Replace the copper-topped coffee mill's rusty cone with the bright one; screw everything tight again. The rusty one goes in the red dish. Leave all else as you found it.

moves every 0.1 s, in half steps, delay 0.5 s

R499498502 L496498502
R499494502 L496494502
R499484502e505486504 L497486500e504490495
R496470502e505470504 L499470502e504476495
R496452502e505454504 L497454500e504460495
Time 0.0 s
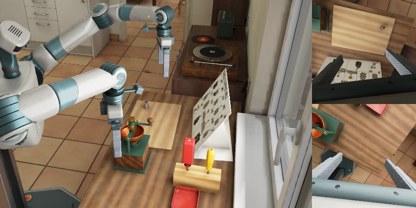C532 R467695491500600500515500401128e407625430 L510693628500600500485500599128e435639666

R496440502e505446504 L496440502e504450495
R496432502e503442505 L496434502e504446493
R497434503e503442505 L497436503e504446493
R497440503e505444504 L499440502e505448494
R499442502e506444502 L499442502e504448495
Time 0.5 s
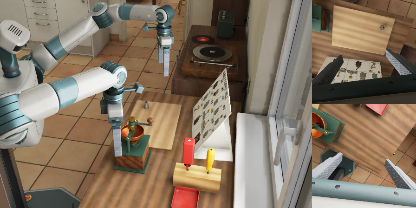C532 R467693491500600500515500401128e407623430 L510691628500600500485500599128e435638666

R497442500e506444502 L499442502e505448497
R497442500e506442502 L496442502e504446498
R496440502e505440504 L496440502e503446497
R497442503e505442504 L496442502e503446497
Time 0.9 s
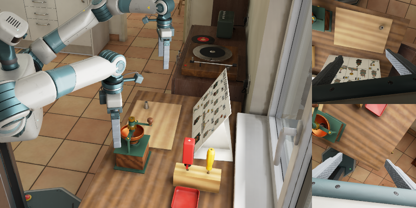C532 R467684491500600500515500401128e407614430 L510681628500600500485500599128e435629666

R497442503e505444504 L497444503e504448495
R499444502e505446504 L499444502e504450495
R497446500e506446502 L499446502e504450495
R497448500e506446502 L497448500e504450498
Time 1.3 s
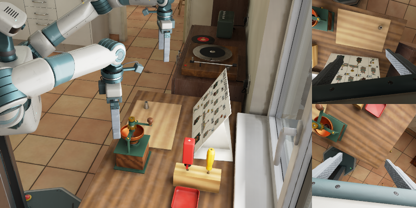C532 R467674491500600500515500401128e407605430 L510672628500600500485500599128e435620666

R496456502e507448501 L496458502e504454501
R497470503e509462502 L496470502e504468501
R497484503
hold
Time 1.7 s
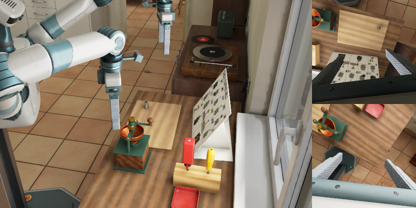C532 R467665491500600500515500401128e407596430 L510663628500600500485500599128e435611666

hold
hold
hold
hold
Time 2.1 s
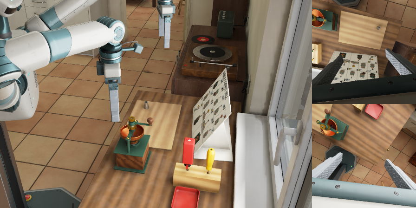C532 R467658491500600500515500401128e407588430 L510656628500600500485500599128e435603666

B500500499
B501499492
B503496480
B505493465
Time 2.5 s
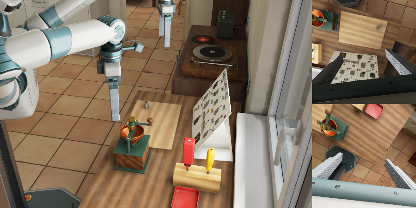C532 R467658491500600500515500401128e407587430 L510655628500600500485500599128e435602666

B506490451
B507488439
B508487430
B509486425
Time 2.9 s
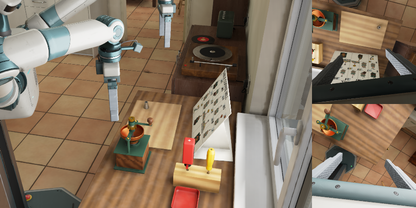C532 R466657489500600500514500401128e406587429 L511655626500600500486500599128e436602666

B510485423
B509485425
B508486429
B507488437
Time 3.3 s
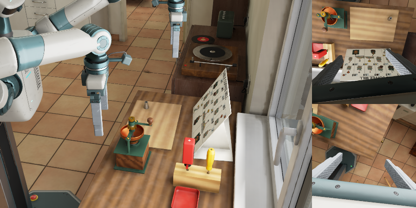C532 R458658468500600500499500400128e391587419 L522655596500600500501500600128e451602649

B507490448
B505493461
B503496476
hold
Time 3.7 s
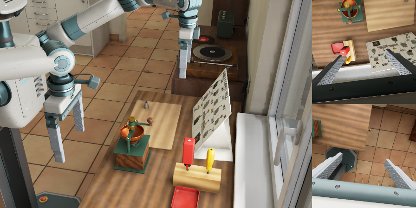C532 R439658439500600500478500403128e364587406 L529655551500600500522500597128e472602618

hold
hold
hold
hold
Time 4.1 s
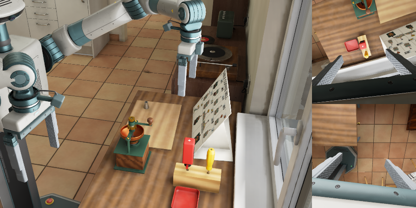C532 R424658423500600500464500407128e343587401 L529655521500600501536499593128e482602594

hold
hold
hold
L484498513
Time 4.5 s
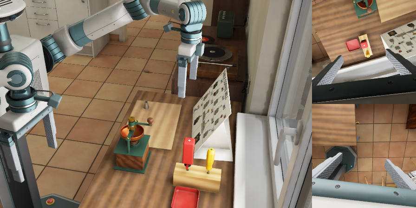C532 R423657424500600500464500407128e340587401 L529655521500600500536500593128e483602591

L468500522500498500500
L439500538
L415502554500496500460
L395508565499494502460e484482602
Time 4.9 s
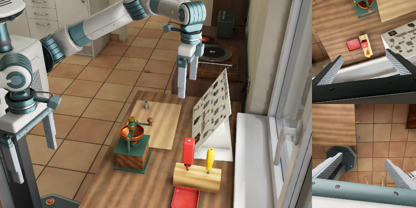C532 R423658423500600500464500407128e340587401 L529655520500600500536500593128e483602591

L384514572499492502460
L381524575499492502460
L382532573499492502461
L385544570500492503500e480504591
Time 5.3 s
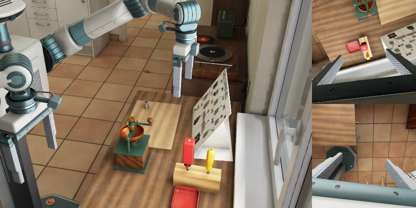C532 R423658423500600500464500407128e340587401 L523656523500600501535499593128e483601596

L389554568500492503500e481508581
L396570564500492503500e486514572
L404584557500492503500e494526563
L419600549500492503500e502534547
